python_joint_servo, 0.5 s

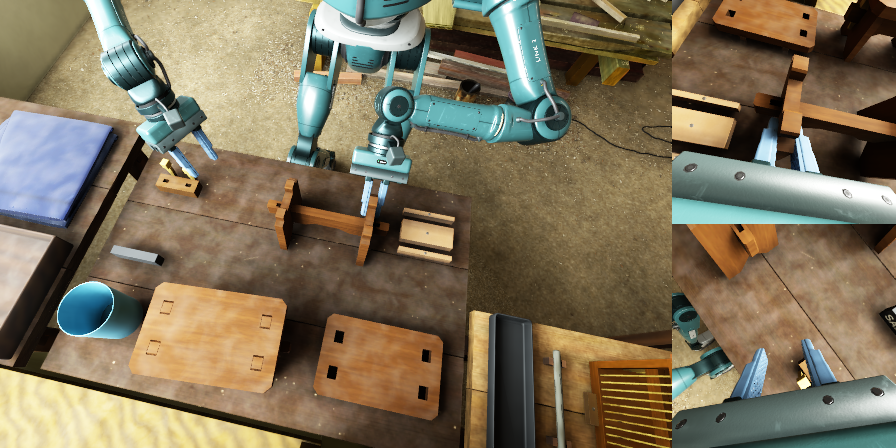R joints 72 70 -78 110 -88 65 -30, 457 -265 798, 21 36 -91, 91 -40 5, 45. L joints 53 34 -73 122 -162 91 76, 477 98 774, 69 0 -72, 0 -100 0, 16. Torso joints 263. Base. Camera 792 72 1397, -40 -6 -92, -20 98 3
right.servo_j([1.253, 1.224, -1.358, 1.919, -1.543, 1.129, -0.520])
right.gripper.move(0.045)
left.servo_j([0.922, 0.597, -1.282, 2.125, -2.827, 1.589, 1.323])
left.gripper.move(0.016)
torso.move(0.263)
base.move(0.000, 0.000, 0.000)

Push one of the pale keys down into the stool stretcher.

right.servo_j([1.255, 1.219, -1.340, 1.701, -1.384, 1.334, -1.058])
left.servo_j([0.921, 0.598, -1.283, 2.128, -2.831, 1.589, 1.324])
left.gripper.move(0.000)
